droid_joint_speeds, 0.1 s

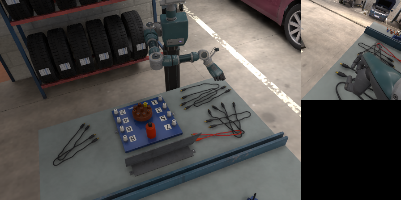R joints 80 -1 -88 94 -130 63 -100, 445 298 76, -17 30 -94, 88 47 -1, 13, tips 17 27 107, 17 67 108, 6 43 74, -10 40 66, -21 39 59. Torso joints 686. Base. Camera 1904 -150 1283, -73 -3 -68, 4 99 -9

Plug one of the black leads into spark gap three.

[-0.23, -0.20, -0.18, -0.31, -0.26, -0.31, 0.00, 0.86, 0.000, 0.000, 0.000, 0.000, 0.000, 0.000, 0.000, 0.000, 0.000, 0.000, 0.000, 0.000, 0.000, 0.000, 0.000, 0.000, 0.000, 0.000, 0.00]
